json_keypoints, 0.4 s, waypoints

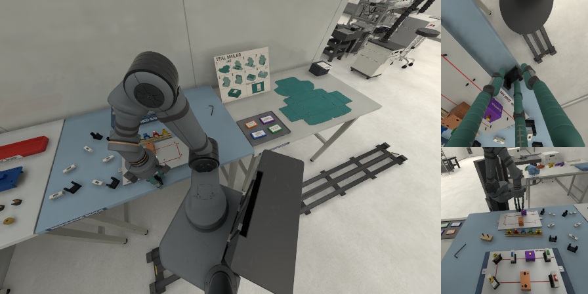R 335 -37 18, 0 0 -100, -80 60 0, 44. Base. Camera -32 101 662, 22 -54 -81, -92 -38 0
{"arm": {"points": [334.2, -37.1, 138.1, 360.0, -55.6, 18.1, 309.1, -17.5, 18.2]}, "base": [0.0, 0.0, 0.000]}

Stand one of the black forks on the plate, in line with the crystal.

{"arm": {"points": [332.8, -36.3, 137.9, 351.0, -49.3, 18.1, 316.9, -23.8, 17.7]}, "base": [0.0, 0.0, -0.001]}
